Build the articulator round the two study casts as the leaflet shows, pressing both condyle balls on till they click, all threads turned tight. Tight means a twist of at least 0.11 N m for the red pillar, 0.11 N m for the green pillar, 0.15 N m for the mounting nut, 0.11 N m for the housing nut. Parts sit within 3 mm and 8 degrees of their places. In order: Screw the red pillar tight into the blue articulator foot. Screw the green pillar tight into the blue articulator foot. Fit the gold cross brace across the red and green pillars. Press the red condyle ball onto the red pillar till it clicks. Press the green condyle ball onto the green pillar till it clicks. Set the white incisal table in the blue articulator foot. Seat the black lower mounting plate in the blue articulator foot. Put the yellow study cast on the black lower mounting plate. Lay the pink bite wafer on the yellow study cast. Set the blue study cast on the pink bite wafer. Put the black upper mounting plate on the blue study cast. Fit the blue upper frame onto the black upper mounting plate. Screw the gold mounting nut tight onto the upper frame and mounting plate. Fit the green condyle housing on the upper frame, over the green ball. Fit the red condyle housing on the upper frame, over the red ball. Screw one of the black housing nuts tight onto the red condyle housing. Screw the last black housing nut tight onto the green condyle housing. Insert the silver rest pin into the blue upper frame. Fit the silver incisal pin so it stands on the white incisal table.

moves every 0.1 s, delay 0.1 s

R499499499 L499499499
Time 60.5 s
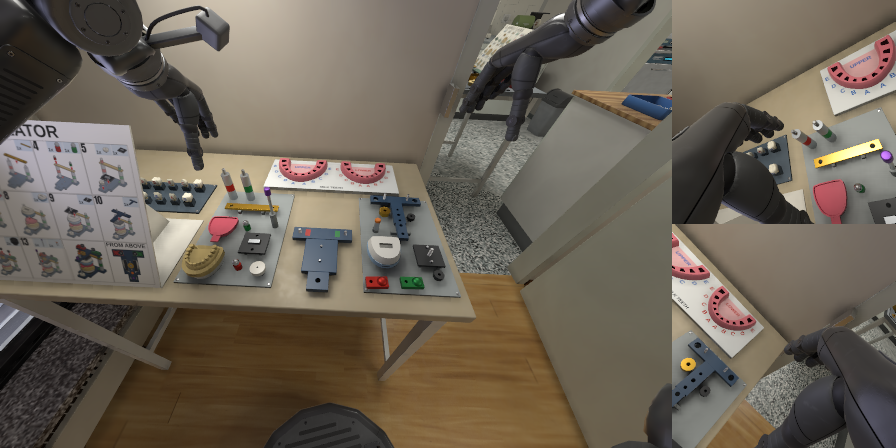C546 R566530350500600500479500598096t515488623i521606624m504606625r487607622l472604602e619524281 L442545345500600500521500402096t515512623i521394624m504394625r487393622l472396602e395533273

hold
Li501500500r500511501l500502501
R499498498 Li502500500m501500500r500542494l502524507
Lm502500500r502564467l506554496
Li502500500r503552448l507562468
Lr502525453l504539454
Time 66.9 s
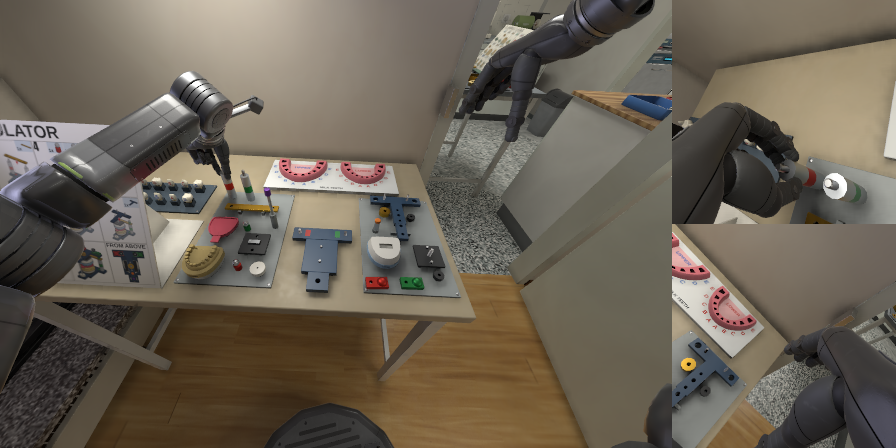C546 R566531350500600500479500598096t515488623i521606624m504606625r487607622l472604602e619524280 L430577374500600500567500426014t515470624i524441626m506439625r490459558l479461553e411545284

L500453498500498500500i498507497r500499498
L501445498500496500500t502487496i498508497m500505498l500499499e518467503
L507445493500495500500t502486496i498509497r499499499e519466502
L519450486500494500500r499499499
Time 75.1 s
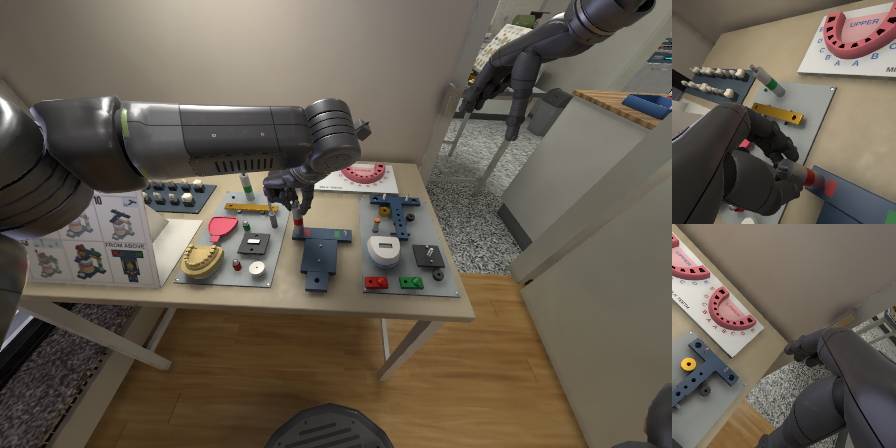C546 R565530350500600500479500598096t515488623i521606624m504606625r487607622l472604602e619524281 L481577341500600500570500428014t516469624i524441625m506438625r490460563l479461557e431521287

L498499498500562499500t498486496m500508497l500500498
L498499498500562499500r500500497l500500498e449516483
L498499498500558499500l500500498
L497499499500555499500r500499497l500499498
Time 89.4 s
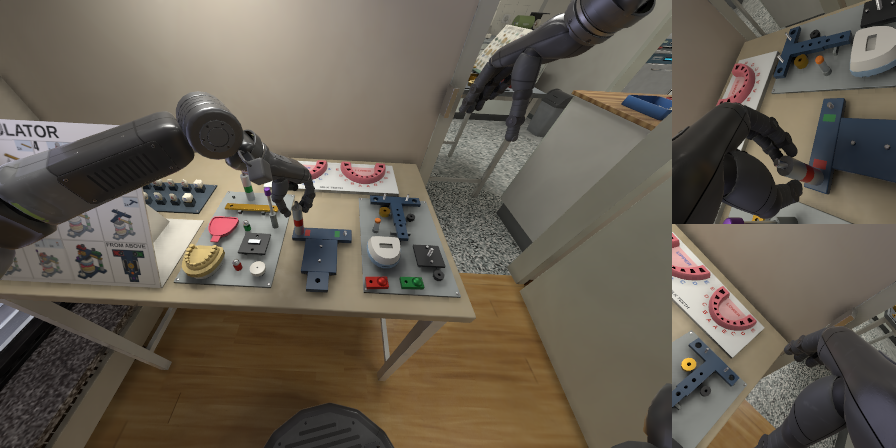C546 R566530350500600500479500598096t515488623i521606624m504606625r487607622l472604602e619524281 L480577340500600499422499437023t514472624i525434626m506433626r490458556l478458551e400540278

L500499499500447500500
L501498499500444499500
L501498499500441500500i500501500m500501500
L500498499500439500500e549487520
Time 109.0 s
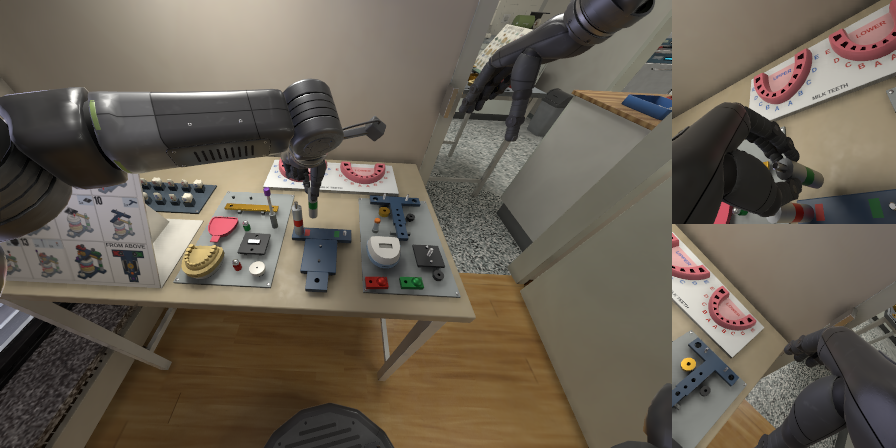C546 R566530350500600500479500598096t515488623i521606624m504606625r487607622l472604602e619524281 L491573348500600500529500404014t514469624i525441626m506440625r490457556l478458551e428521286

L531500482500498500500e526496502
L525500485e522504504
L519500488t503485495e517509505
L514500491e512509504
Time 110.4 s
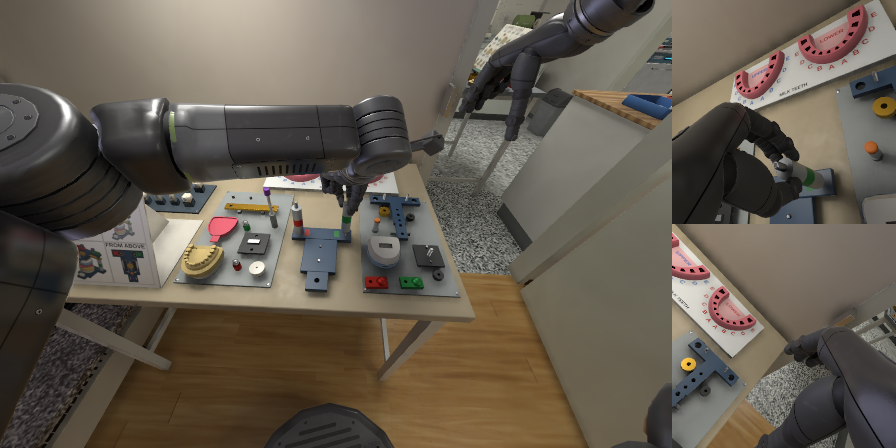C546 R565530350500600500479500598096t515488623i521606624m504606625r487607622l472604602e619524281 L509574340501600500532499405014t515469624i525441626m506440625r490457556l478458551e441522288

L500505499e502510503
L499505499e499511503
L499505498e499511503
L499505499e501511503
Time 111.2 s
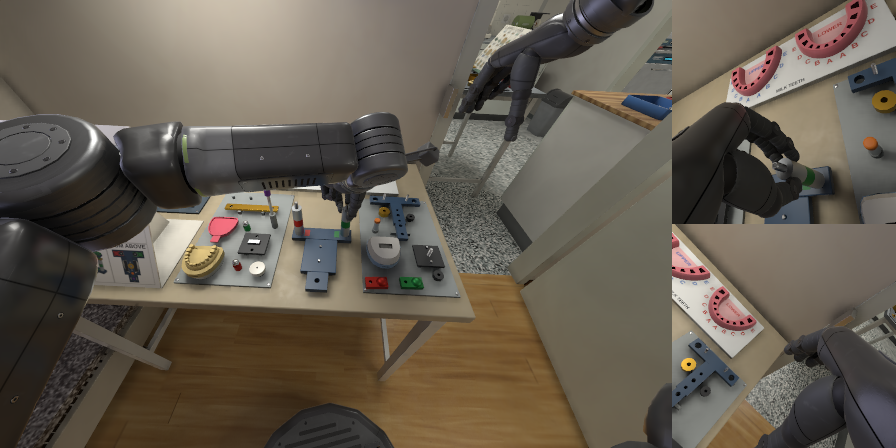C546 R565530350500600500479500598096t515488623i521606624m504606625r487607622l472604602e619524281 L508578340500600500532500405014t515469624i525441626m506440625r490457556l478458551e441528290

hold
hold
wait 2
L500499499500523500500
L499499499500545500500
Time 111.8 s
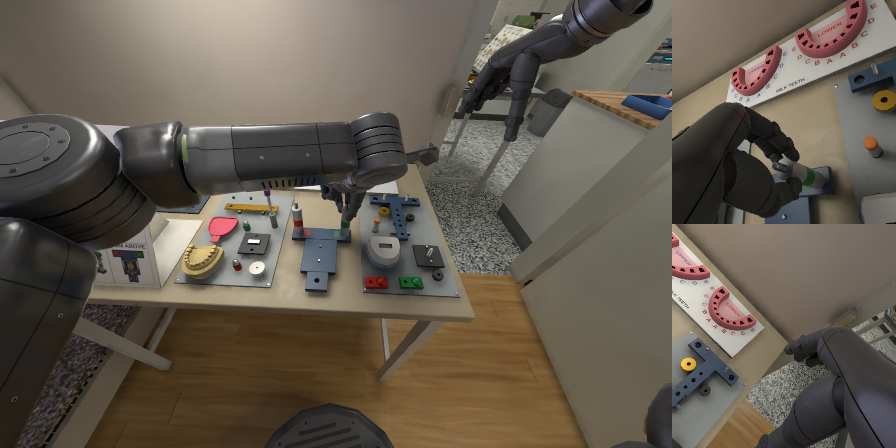C546 R565531350500600500479500598096t515488623i521606624m504606625r487607622l472604602e619524281 L508578340500600499530500405014t515469624i525441626m506440625r490457556l478458551e441528290

L499499498500559499500e452514495
L499499498500559499500
L499499498500556499500t500486496e470515495
L499499498501551499500
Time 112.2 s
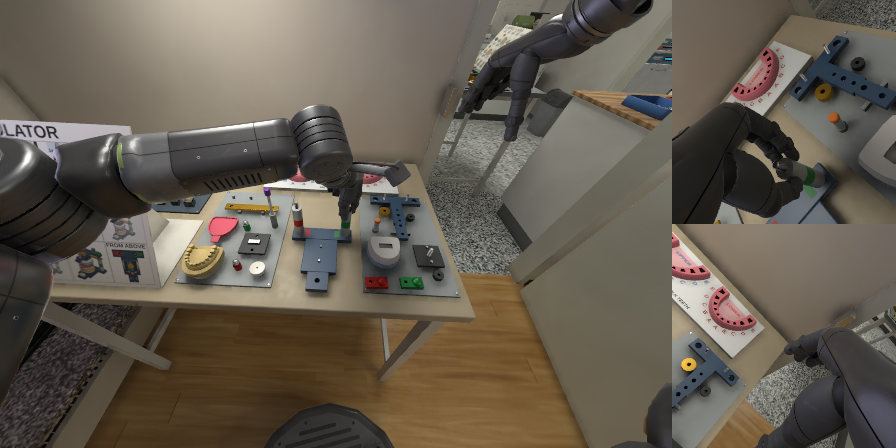C546 R565530350500600500479500598096t515488623i521606624m504606625r487607622l472604602e619524281 L508578340499600499457499410014t516469624i525441626m506440625r490457556l478458551e426532288

L499499499500549499500
L498499499500548499500
L498499499500548499500
L498499499500550500500
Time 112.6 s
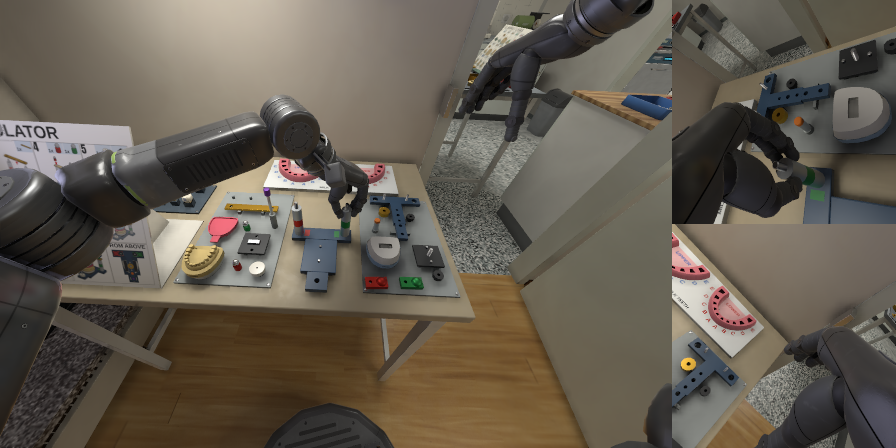C546 R565531350500600500479500598096t515488623i521606624m504606625r487607622l472604602e619524281 L508578340499600500414499449014t515469624i525441626m506440625r490457556l478458551e421540288

L498500499500552500500t500488497i498509497m500505498
L499500499499538500500t500495499i499504499m500502499e532504506
Lt500501500i499500500m500499500
L498499499t500501500i500499500
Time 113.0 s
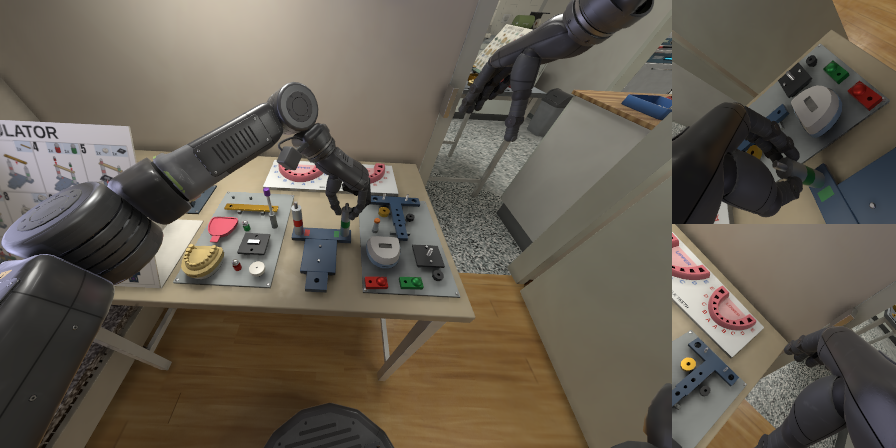C546 R565530350500600500479500598096t515488623i521606624m504606625r487607622l472604602e619524281 L508578340500600500401500512014t516469624i525440626m506439625r490457556l478458551e431546291

L498499499500498500500t500502500i500498500m500498500
L498499499500482500500t500502500i500498500m500498500
L498499499500463500500t500503500m500497500e470490493
L499498498500452500500t500501500i500499499
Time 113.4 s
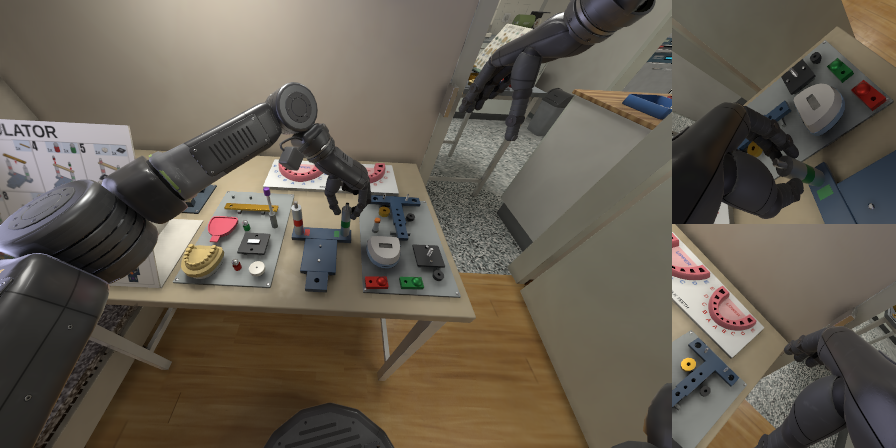C546 R565530350500600500479500598096t515488623i521606624m504606625r487607622l472604602e619524281 L508578340500600500400500498020t516471624i525436627m506437625r490457556l478458551e430545291

R499498498 L499498498500451499500t500499500m500499500e476472491
L500499498500452499500t500499500i499500499
L500499498500452500500
L501499498500452500500e509484500
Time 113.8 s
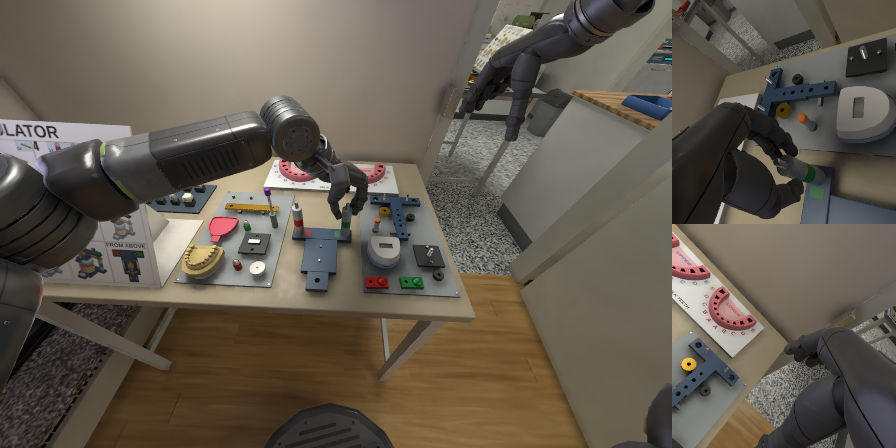C546 R566530350500600500479500598096t515488623i521606624m504606625r487607622l472604602e619524281 L508578340500600500422499437021t516471624i525435626m506435625r490457556l478458551e420536288

L501498498500449500500i500501500e518493504
L501498499500445499500i500499500m500499500r500501502l500501501
L500498499501441500500i500498500r500503503l500500503
L500498499501440500500i500498500r500502506l500501504
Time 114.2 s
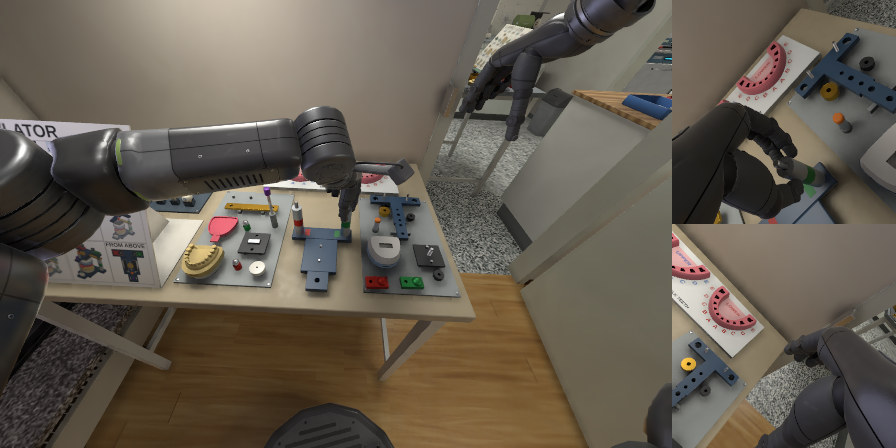C546 R566530350500600500479500598096t515488623i521606624m504606625r487607622l472604602e619524281 L508578340500600499472499404021t516472624i524435626m506435625r490458556l478458551e426530288

L501498499500440500500r500500504l500501503e557491504
L500499499499440500500t499501500i499501500m500501500r500500504l501502506
L500498499499440501500i499506500m500505500r500500505
L500499498499441501500e563508496
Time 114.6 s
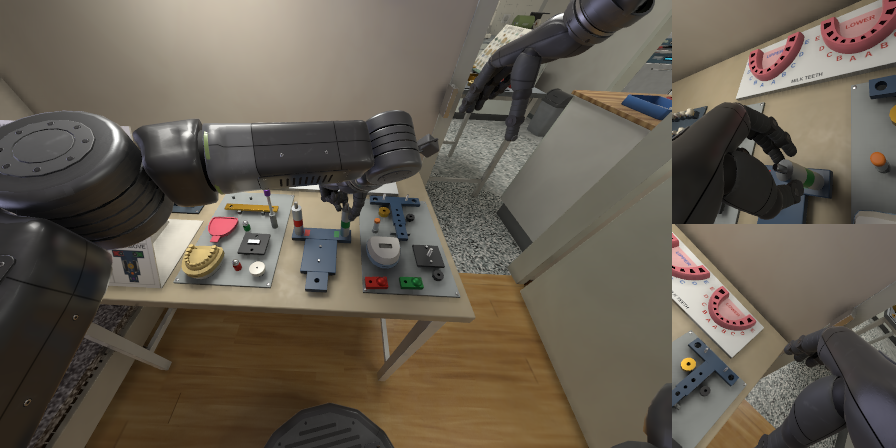C546 R565530350500600500479500598096t515488623i521606624m504606625r487607622l472604602e619524281 L508578341501600500559500419023t515473624i524434626m506435626r490460562l478460557e446527290

L500499497499454501500i500506500m500506500
L500499497500475501500i500506500m500506500
L499499497500506500500i500506500m500501499
L499500497500535500500i500507500
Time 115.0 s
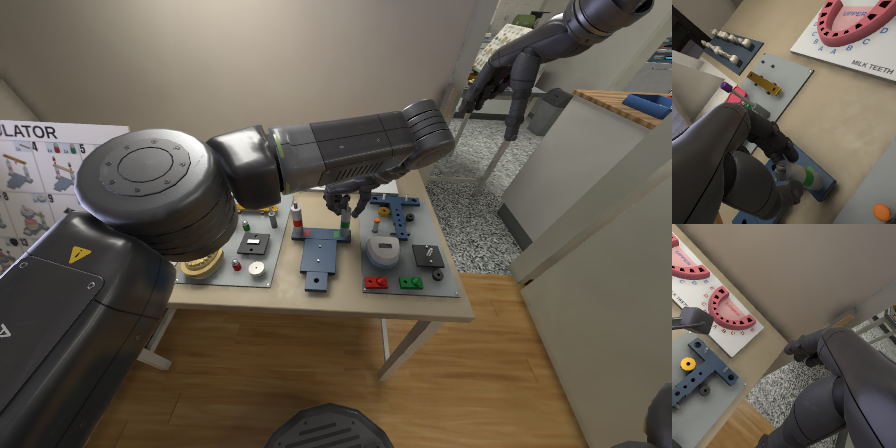C546 R565530350500600500479500598096t515488623i521606624m504606625r487607622l472604602e618524281 L508578340500600501591500458018t515473624i524441626m506439627r490460566l479461559e463529289

L499500497499553500500t500496500i500503499m500504498e451490504
L499499497499560500500t501491498i499505497m500507498r500500498l500500498
L499499497499561500500t501486496i498507496m500509497r500500497
L499499497500560499500t501486496i498509496l501500497e444505497
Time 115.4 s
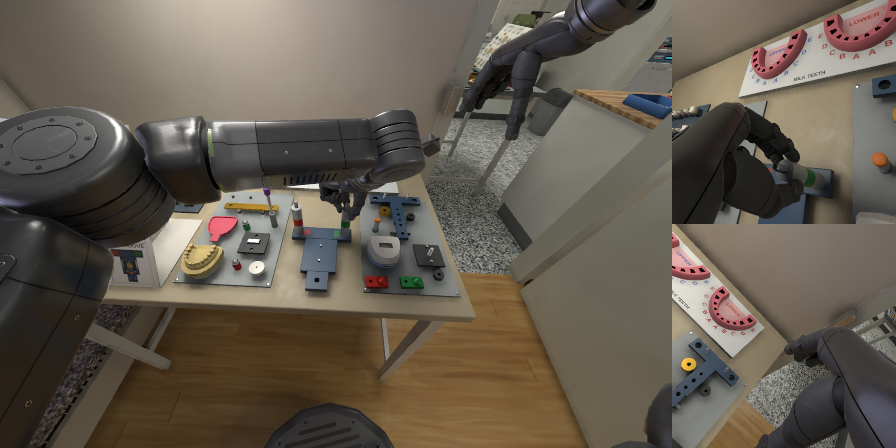C547 R565530349500600500479500598096t515488623i521606624m504606625r487607622l472604602e619524281 L508577340500600500543500410015t516471624i525442626m506441625r490460565l479461559e447526290

L499499497500561499500t499487496r500500497
L499498497500561499500r500500497l501499498
L498499498500558499500t499488497l500500498e465516495
L498498498500554499500r500500497l500500498
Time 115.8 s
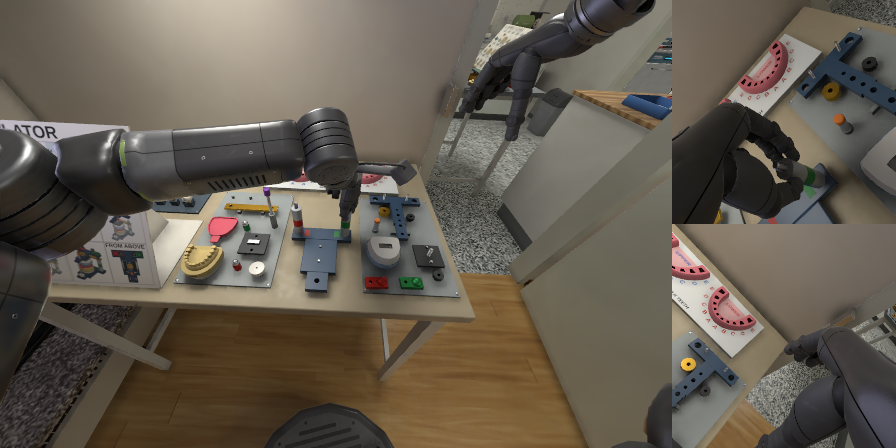C546 R565530350500600500479500598096t515488623i521606624m504606625r487607622l472604602e619524280 L508578340499600499464499407014t516470624i525441626m507441625r490460561l479460556e427530288

L498498498500550499500
L498498499500548499500t498489497m499508497r500500497l500499498
L497499499500548499500
L497499500500551500500
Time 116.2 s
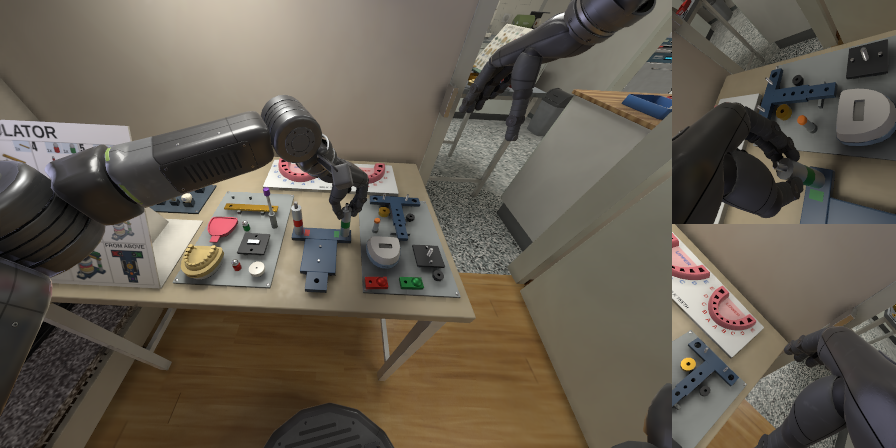C546 R565530350500600500479500598096t515488623i521606624m504606625r487607622l472604602e619524280 L508578340499600500418499442014t516470624i525441626m506441625r491460559l479460554e420538288

L497499500500553500500r499499498l500499498
L497499500499545499500t499494498i498505498m500505498r500499499l500500499
L497499500499526499500t500499500i500501500m500501500r500500501l500500501
Lt500501500i500499500m500499500
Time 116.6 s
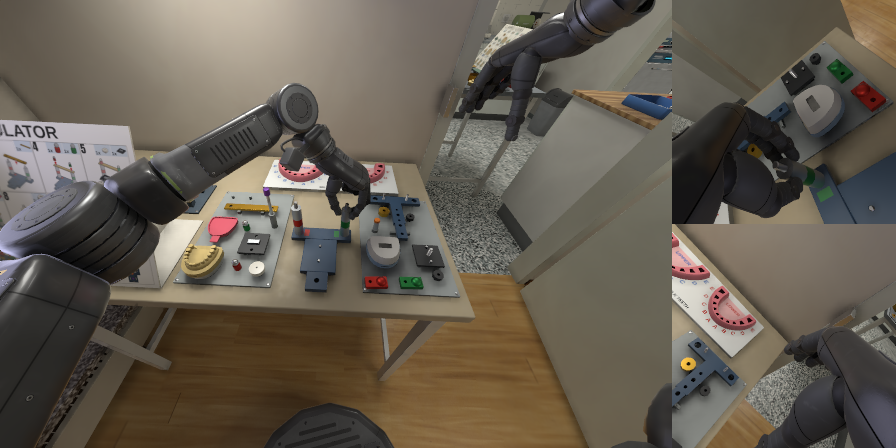C546 R565530350500600500479500598096t515488623i521606624m504606625r487607622l472604602e619524281 L508578340500600500400500510014t516470624i525440626m506441625r490459557l478459552e430546291

L497499500500500500500t500502500i500499500m500498500l500500501
L497499499500490500500t500502500i500499500m500498500e490495498
L498499499500471500500t500503500i500499500m500498500
L498498499500455500500t500502500i500498499m500498499e466480491
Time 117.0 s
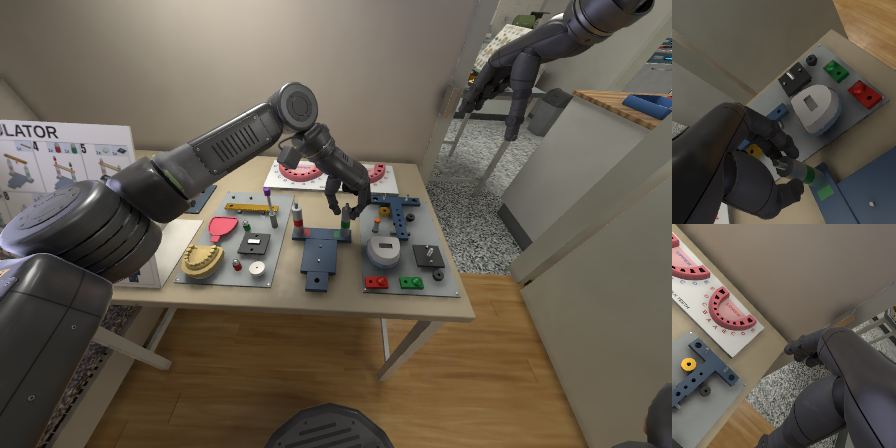C546 R565530350500600500479500598096t515488623i521606624m504606625r487607622l472604602e619524281 L508578340500600500400500504019t516472624i525437627m506437626r490460558l478459553e431546291

L499499498500449500500t500499500m500498499
L500498498500450499500t500499500i499499499m500499500
L501499498500452499500
L500498498500452499500i499501500e504476497
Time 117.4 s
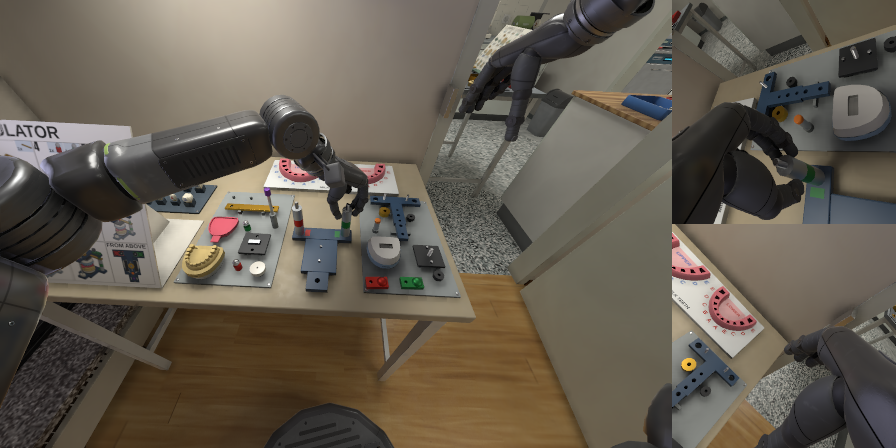C546 R566530350500600500479500598096t515488623i521606624m504606625r487607622l472604602e619524281 L508578340499600500419499442022t516472624i525435625m506435625r490460558l478459553e421537288

L500498498500451500500i500498500m500499500r500500502l500500502e514488502
L500498499500446500500t499500500i500498500l500500503
L501499499500442500500
L501498499501440500500i499500500r500500502
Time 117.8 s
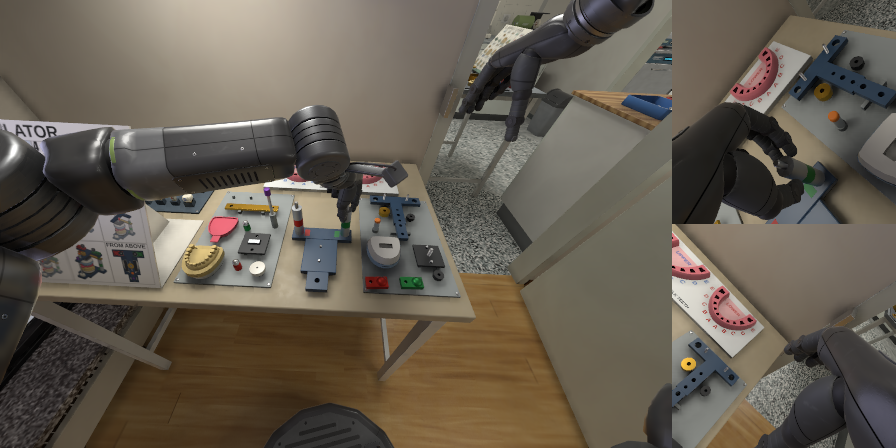C546 R566530350500600500479500598096t515488623i521606624m504606625r487607622l472604602e619524281 L508578340500600499474499403023t516472624i525434625m506435626r490460560l478459555e425530288

L500499499501440500500l500500502e553488504
L500498499500440500500r500500502
L500499499499440501500t500497500i500504500m500505500r500500505l501502503
L500498499499440501500t500496500i500505500m500506500
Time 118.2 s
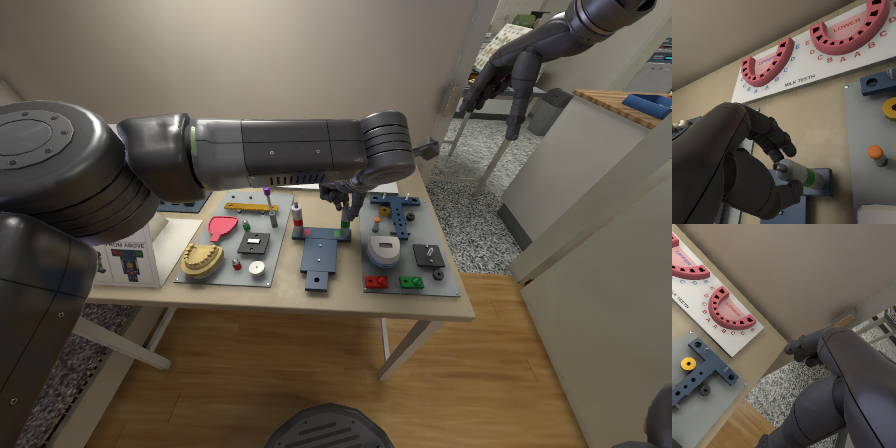C546 R565530350500600500479500598096t515488623i521606624m504606625r487607622l472604602e619524281 L508577340501600500552500415023t515472624i524434625m506434626r490460562l478459557e443525290

L500499498500446501500t500501500i500505500
L499499497500466500500t500501500i500506500m500506500e537507496
L499500497499493500500i500506500m500501499
L499499498499524500500i500506500
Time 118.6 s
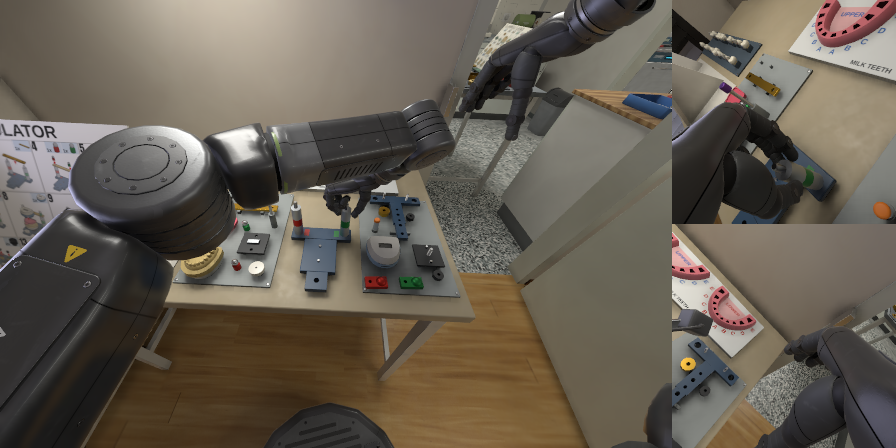C546 R565530350500600500479500598096t515488623i521606624m504606625r487607622l472604602e618524281 L508578340500600500591500458018t515472624i524440626m506439627r491460566l479461559e462529289

L499500497500547500500t500498499i500502499m500504498
L499499497500557500500t501492498i499504498m500507498r500500498l500500499e446489502
L499499497500560500500t501487497i498506497m500509497r500500497l500500497
L500499498500560500500t501485496i498509497l501500497
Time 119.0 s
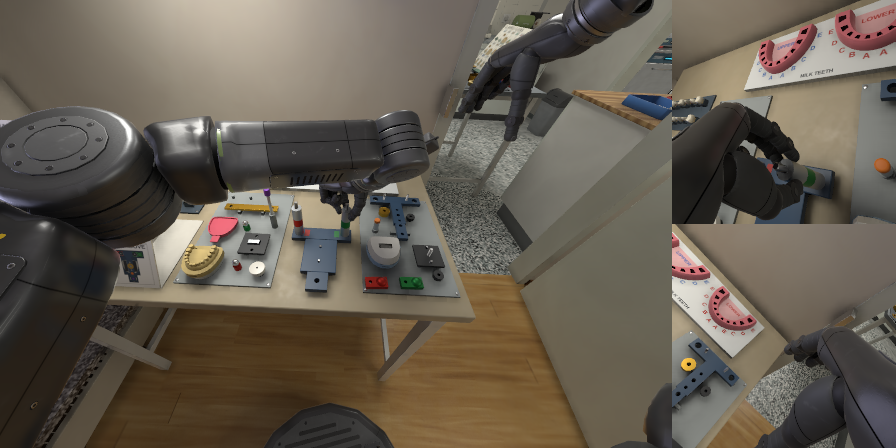C546 R565530350500600500479500598096t515488623i521606624m504606625r487607622l472604602e619524281 L508578340500600500550500413015t516471624i524441626m506441625r491460565l479461559e449526290

L500499498500560499500r500500497e448510497
L499499498499559499500t500487497r499500497l501499497
L498499498499557499500t499487497e461516495
L498499498500554499500m500508497r500500497
